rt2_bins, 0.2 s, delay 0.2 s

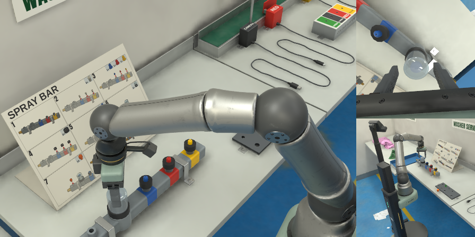R 500 232 144, 0 0 -100, -54 84 0, 67. Base. Camera 0 813 1047, 37 -65 -67, -87 -50 0

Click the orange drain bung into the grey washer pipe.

0 109 90 127 128 128 175 100 128 128 128
